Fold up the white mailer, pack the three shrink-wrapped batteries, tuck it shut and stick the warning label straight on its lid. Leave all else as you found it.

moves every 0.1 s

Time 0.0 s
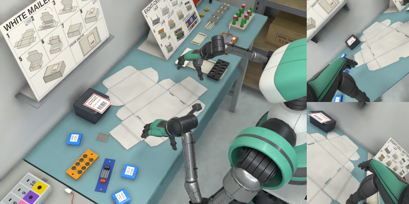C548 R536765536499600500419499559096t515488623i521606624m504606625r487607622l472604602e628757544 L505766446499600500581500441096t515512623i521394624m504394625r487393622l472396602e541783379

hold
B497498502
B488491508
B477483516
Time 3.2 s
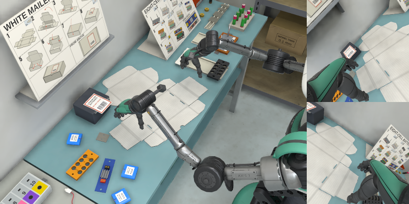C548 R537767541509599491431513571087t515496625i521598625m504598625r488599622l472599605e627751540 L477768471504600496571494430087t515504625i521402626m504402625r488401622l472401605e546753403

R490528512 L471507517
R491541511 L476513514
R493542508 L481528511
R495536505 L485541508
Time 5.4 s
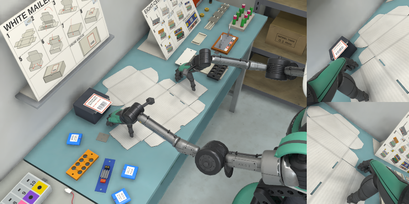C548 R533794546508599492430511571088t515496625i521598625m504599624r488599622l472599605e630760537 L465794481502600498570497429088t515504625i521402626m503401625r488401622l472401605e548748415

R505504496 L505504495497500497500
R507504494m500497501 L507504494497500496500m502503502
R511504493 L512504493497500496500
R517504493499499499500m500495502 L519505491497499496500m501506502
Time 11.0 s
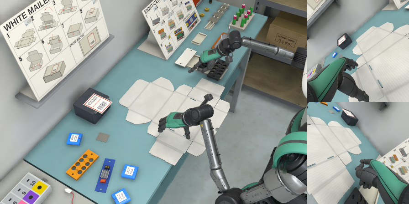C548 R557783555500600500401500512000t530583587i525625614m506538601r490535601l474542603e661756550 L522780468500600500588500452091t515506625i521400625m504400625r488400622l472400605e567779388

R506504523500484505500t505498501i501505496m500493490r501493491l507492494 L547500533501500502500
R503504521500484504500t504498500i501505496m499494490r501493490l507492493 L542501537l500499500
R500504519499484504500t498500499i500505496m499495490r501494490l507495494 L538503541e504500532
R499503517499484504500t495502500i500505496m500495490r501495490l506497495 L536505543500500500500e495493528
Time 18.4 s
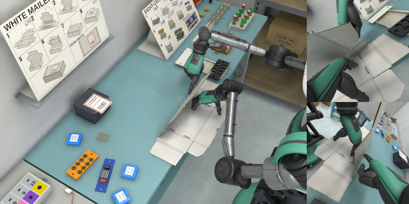C548 R545783542510598519452522415000t526583587i528646594m505540564r490538559l479537555e628748543 L556792507507600497587492451095t515508624i521399626m504397626r487398622l472399604e568774417

R512509493507503496500i501492509
R509507496505502496500i500492508 Lm498503501
R505508498504501497500i500491509
Ri503490511 Lm498504501
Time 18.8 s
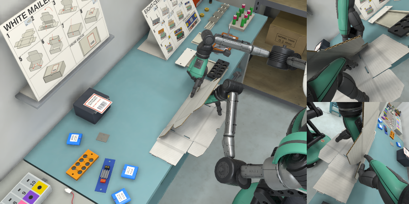C548 R549784540514596524449528418000t526583587i523644595m505540564r490538559l479538555e632749544 L556792507507600497587492451096t515508624i521399626m504396626r487398622l472399604e568774417

R499506503501501499500i507490510
R496503506498502500500i509490510 Lm498505501
R492501509495504502500i509492508
R488500511493505505500i508493506
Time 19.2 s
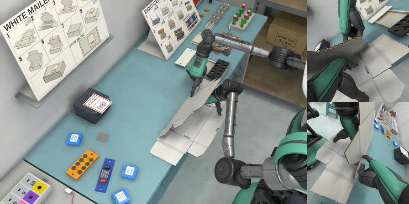C548 R548784541513597519446523419000t526583587i528640600m505540564r490538559l479538555e632750544 L556793507507600497587492451095t515508624i521399626m504397625r487398622l472399604e568774417

R486502511491506507500i504499500
R486506510490506507500i498504495 Lm498504502
R486510510490506508500i492508491
R485513510490506509500i491510488
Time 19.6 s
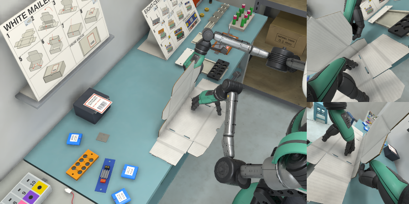C548 R542786545503600503437505423000t526583587i529642598m505540564r490538559l479538555e632752543 L556793507507600496587492451095t515508624i521399626m504398625r487398622l472399604e568774417

R482516511489506510500i490508490
R480520512489505511500i497502498
R477523514489505511500i502497505
R475527515490506511500i505495507 Lm498505502
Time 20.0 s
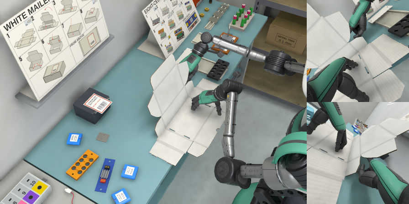C548 R534794549488598487432483429000t526583587i523648591m505540564r490538559l479538555e628753539 L556793507507600496587492451095t515508624i521399626m504397625r487398622l472399604e568774417

R483523516493507508500i504496505
R497514518497508504500
R512502527500510501500i501499501
R524495537502512499500
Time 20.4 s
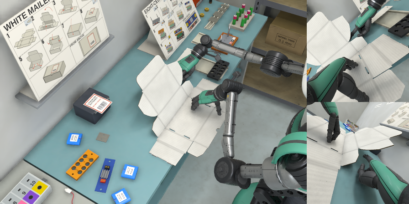C548 R530801556480596482427473437000t526583587i526644597m505540564r490538559l479538555e626753538 L556793508507600497587492451095t515508624i521399626m504398625r487398622l472399604e568774417

R522494531502509498500
R511497515
R501499503500501499500
hold
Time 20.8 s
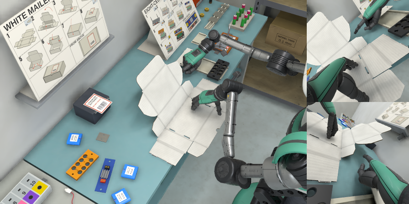C548 R538799566480597486420475445000t526583587i527643597m505540564r490538559l479538555e633755542 L556793508507600497587492451095t515508624i521399626m504398625r487398622l472399604e568774417

Lt500499500i500498499m499504501l500498499
R507492507501500498500 L499500496t500492500i500503499m500507500r500506500l500502501e494495500
R518478518503501496500 L498486494t500487500i500508499m500512500r500512500l501507503e484486500
R527469520505502494500 L496480493498501497500t500487500i500508499m500512500r500512500l501508504e480482498
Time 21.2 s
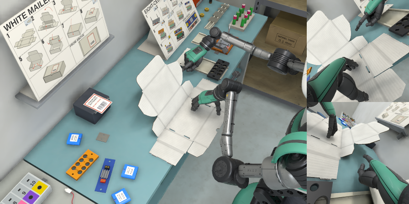C548 R540796568482597487419478445000t526583587i527643597m505540564r490538559l479538555e635753544 L556792506509600495587490451087t515504624i521401626m504402625r488401622l472399604e565771417

R531470511505503492500e530493517 L495484492499503499500t500495500i500510500m500506500r500510500l500506503e483486494
R535475497505505491500 L493493491500506500500t500496500i500506500m500505500r500505500l500507503e485490487
R539478485505507491500 L491496491501510501500t500497500i500501500m500501500r500503500l500503501e486492483
R542482477505507491500 L488497491501514501500t500490500i500502500m500501500l500505501
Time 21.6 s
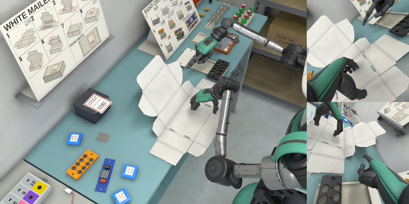C548 R556783570494600497414493450000t526583587i527643597m505540564r490538559l479538555e652752551 L552786503508599494582490444067t515493624i521412625m504412625r488413622l473409609e558766412

R545487473504506492500 L487498490501517501500t500499500i500502500m500502500
R544492470502504493500 L486498490502519501500t500494500i500506500m500503500
R542498467501502494500 L487498490502519501500t500504500i500501500m500502500l500499500
R538503463501501495500 L487499491502519501500t500503500l499497499
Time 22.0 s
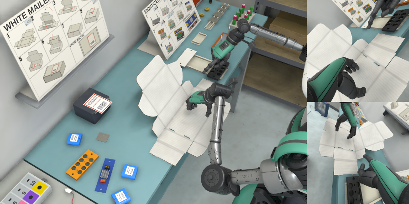C548 R572779559503600502410503456000t526583587i527643597m505540564r490538559l479538555e673750553 L547785499505600494567492426059t515489624i521415625m504414625r488413622l473415610e554765403

R534507459501501496500 L487499491502519501500i500499500l500498499
R530509456501501497500 L487499491502519501500l499498499
R527511454501500497500 L487499491502519500500l500499499
R523512453501500497500 L488500492501519500500l500499500
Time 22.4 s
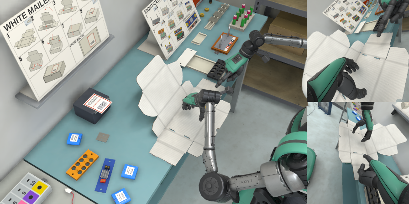C548 R588783539508600505410510457000t526583587i527643597m505540564r490538559l479538555e687742553 L541785496502600496541495409063t515492624i521414625m504414625r488413622l474416611e552763395

R519512452501501496500 L488500492501519500500
R515512451501502496500 L488500492501519500500
R511513449500503496500 L488500492501519500500l499497499
R506514448501504496500 L490501493501519501500l499497499
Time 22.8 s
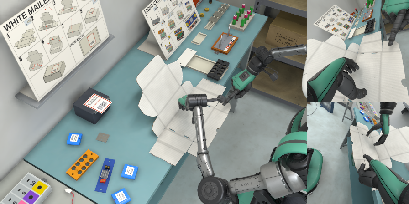C548 R595788518514599506410515460000t526583587i527643597m505540564r490538559l479538555e689744552 L536785492500600497513497401063t515492624i521414625m504414625r488413622l474415610e550761391

R502514448501505496500 L490502494501519501500l499498499
R498514448501505496500 L491502494500520502500l499499499
R495514448501505496500 L491502493500520502500
R495510461501504497500 L491504493501519502500l500499500
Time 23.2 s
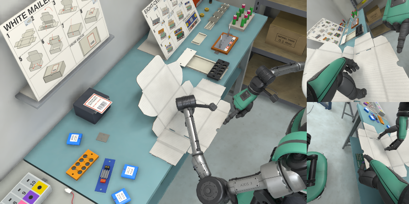C548 R595794499519598506408520466000t526583587i527643597m505540564r490538559l479538555e676762546 L533785490497600497488497401063t515492624i521414625m504414625r488413622l474417611e549759390

R497504482500502499500 L491505494501519502500
L493505495501518502500
L495505496501515502500l499497499
L496507497501511502500l499497499
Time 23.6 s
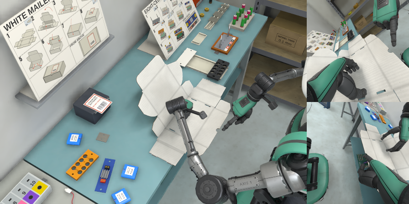C548 R594796492521597506408522469000t526583587i527643597m505540564r490538559l479538555e672765544 L529788488494600500460498408063t515492624i521414625m504414625r488413622l474416611e548758391

L497509498500507501500
L499513498l499495499
L500517499500501500500
L501515500
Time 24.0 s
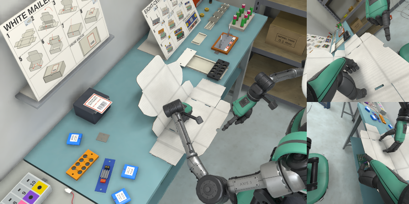C548 R593796492521598506408522469000t526583587i527643597m505540564r490538559l479538555e672765544 L528792487493600501454498411063t515492624i521414625m504414625r488413622l473415610e549760391

L500507500
L500507499
Li501498501
R499500500
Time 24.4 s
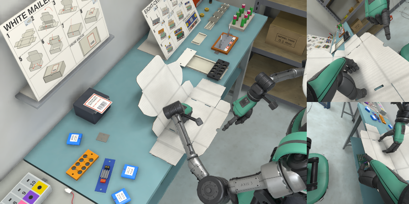C548 R594796491521598506408522468000t526583587i527643597m505540564r490538559l479538555e673765544 L528793487493600503454499411063t515492624i520416625m504414625r488413622l473412610e549760391

hold
R498503498 Li501497500
R494515489501503499500 L500508499
R491525481502505499500 L500510499499500500500i501496500
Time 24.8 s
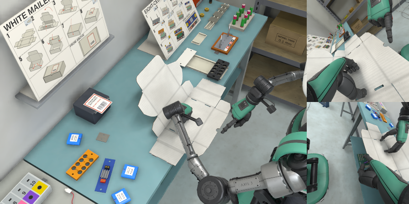C548 R592800488522597506407523471000t526583587i527643597m505540564r490538559l479538555e671767542 L528793487493600503454500411063t515492624i521416625m504414625r488413622l473412610e549760391

R489522481501504499500 L500511499500500500500
R489514488501503500500 L500512499
R485507498 L500512499i501495500
R483501504500500500500
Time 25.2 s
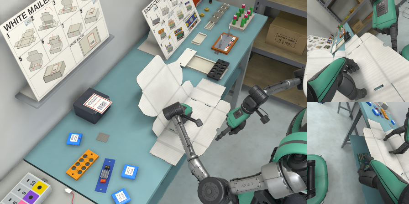C548 R588805484523597507406524475000t526583587i527643597m505540564r490538559l479538555e665773537 L528794487493600505454501411062t515492624i521416625m504414625r488413622l473412610e550760391

R487492505
R493484504
R496481503499500502500 Li501494501
R496481503499500504500i498502497 L500512499499500499500
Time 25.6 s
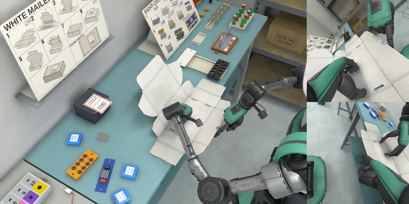C548 R585799486522597506406523474000t526583587i528641599m505540564r490538559l479538555e661772537 L528794487493600505454501411062t515492624i521416625m504414625r488413622l473412610e550760391

R494482504498500505500i497504495
R492482505498500504500i495507491 Li501493500
R489482507499499503500i493509488
R487483509499497502500i492509488 Lt501501501
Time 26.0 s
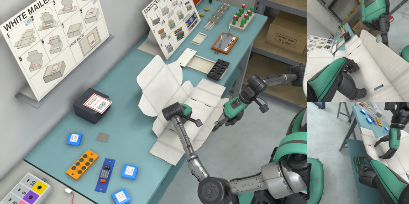C548 R582792487518598506406519471000t526583587i525644595m505540564r490538559l479538555e660771539 L528793487494600505454502411062t515492624i521415626m504414625r488413622l473412610e550760390

R484483511499496502500i494507491
R481484513499496501500i498503497 Lt501502501i501492499
R478486515500496500500i503498502
R476488517500496499500i506496505
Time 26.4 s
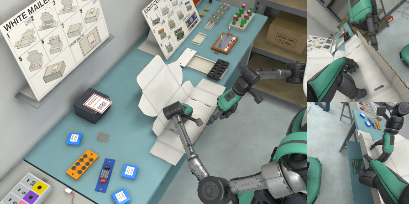C548 R576787492517598507408519465000t526583587i525645595m505540564r490538559l479538555e654768540 L528794487493600504454500411066t514492625i522410625m504414625r488413622l473412610e550760391

R474493517500497498500i506497503 Lt501497500i499503500m500501500
R472498517501498497500i502497503 Lt501489499i499508500m500503499
R473502516502498496500i495500499 Lt502480498i499512500m500505499
R477503513502499496500i490504495 Lt502479498i500513500m500505499
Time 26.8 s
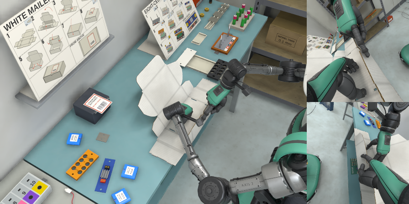C548 R565785499522597510412524459000t526583587i534639600m505540564r490538559l479538555e646766540 L528794487493600504454500411061t514491624i521411625m504417624r488413622l473412610e550760391

R486503509i491507492 Lt502483499m500502500
R496502504i491507492 Lt502489500i500508501m500499501
R508500497500503502500i490504496 Lt501493500i500505501m500498501
R517499491499504503500i490500501 Lt501495500i500504500m500497500
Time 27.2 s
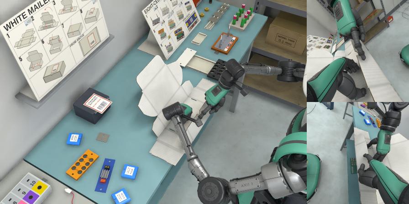C548 R566785498521597510411523460000t526583587i526645594m505540564r490538559l479538555e644766540 L528794487494600504454501411059t514490624i521415625m504417625r488413622l473412610e550760391

R523499487498505504500i489497504 Lt501497500i500502500m500498500
R526502485498506504500i493496505 Lt501498500i500501500m500498500
R527508484498506503500i498496505 Lt501498500
R525513484499506503500i506498504 Lt501498500
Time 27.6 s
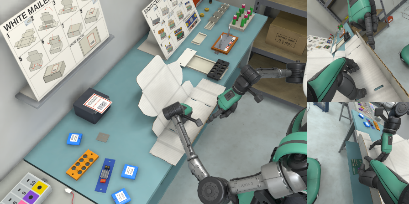C548 R576786492516598506408518466000t526583587i519641599m505540564r490538559l479538555e655768540 L528794487494600504454501411061t514492624i521416625m504415625r488413622l473412610e550760391

R520513486499505502500i509500500 Lt501499500i500499500m500499500
R514509491499504501500i506502497
R508498500i502503496
R503485508
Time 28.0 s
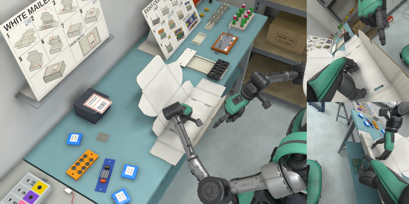C548 R583788489514599504405515471000t526583587i527643598m505540564r490538559l479538555e662770540 L528794487494600504454501411062t514492624i521416625m504415625r488413622l473412610e550760391

R500469515500499499500
R499464518500498499500
R499476513 Lt501500500
hold
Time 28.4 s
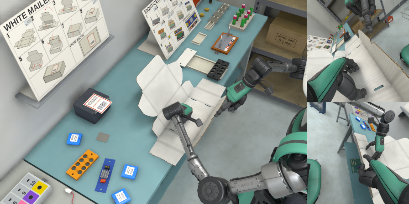C548 R583777494514599505406515469000t526583587i527643597m505540564r490538559l479538555e659765544 L528794487494600504454501411062t514492624i521416625m504415625r488413622l473412610e550760391

hold
R498500501
R494499501500501501500t495482520i498479517m500498520r500497519l501497515
R479496499499507504500t488437537i495448528m499528556r498522555l499508542
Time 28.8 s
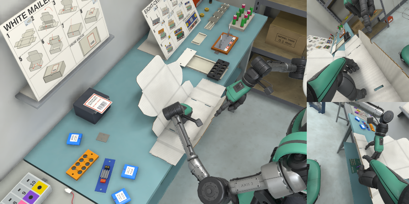C548 R583777494514599505406515470000t526581591i526640601m505539567r490536562l480536557e659765544 L528794487494600505454501411062t514492624i521416625m504415625r488413622l473412610e550760391

R464494498498512508500t489430533i495454524m499543556r497548559l495535553
R459493498498515509500t493437518i497475511m499551537r497559541l494558537 Lt501499501
R461494499498515509500t498457503i498497503m499534511r499547512l496553511
R466495500499516509500t500475500i499503502m500525503r500525501
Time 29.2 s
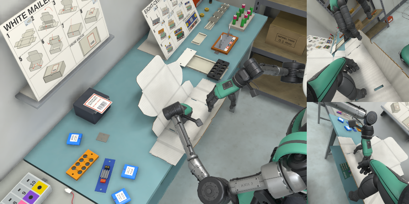C548 R565774493502600500400501491077t516501625i521599625m504589625r487594622l473591608e649767540 L528794487494600504454501411062t514492624i521416625m504415625r488413622l473412610e550760391

R472497500500516508500m500516501r500513499l499512496
R479498500500516507500t499494499i500503500l499509496
R484500501500516506500r500502500
R490503501501516504500
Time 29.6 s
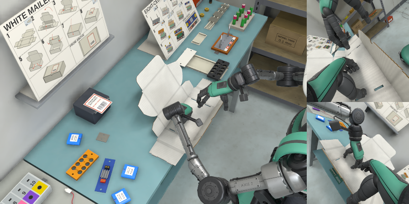C548 R558773493493600501401493512094t515492624i521601626m504602625r487603621l472601604e644769536 L528794487494600504454501411062t514492624i521416625m504415625r488413622l473412610e550760391

R494507501501517503500t500499500
R496513501501517503500
R497518502501517503500
R498522503501517502500
